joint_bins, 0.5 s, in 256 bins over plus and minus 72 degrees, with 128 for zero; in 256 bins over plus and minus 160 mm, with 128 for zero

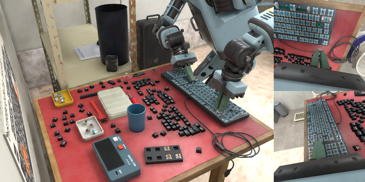R joints 63 -15 -85 89 49 -57 158, 191 313 784, -25 71 -66, 92 38 6, 0. L joints 92 128 -99 121 92 -51 6, 170 592 828, 11 -2 -99, -28 96 -5, 6. Torso joints 397. Base. Camera 514 1258 1346, -6 -84 -54, -100 9 -2

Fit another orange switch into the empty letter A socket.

128 128 128 128 128 128 128 0 128 145 110 143 116 143 134 0 128 128 128 128
